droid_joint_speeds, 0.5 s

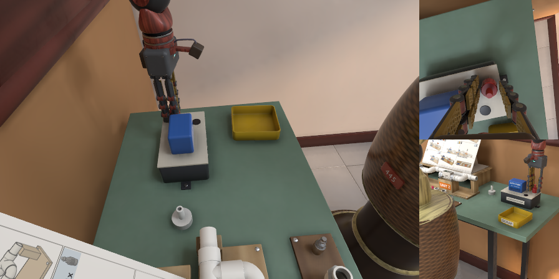R joints 20 40 22 72 0 46 -6, 681 -237 96, 0 0 -100, -24 -97 0, 37. Torso joints 267. Camera 623 277 474, -4 -71 -70, -99 11 -5

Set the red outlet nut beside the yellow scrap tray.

[0.00, 0.00, 0.01, -0.01, -0.01, 0.00, 2.10, 0.72, 0.000]
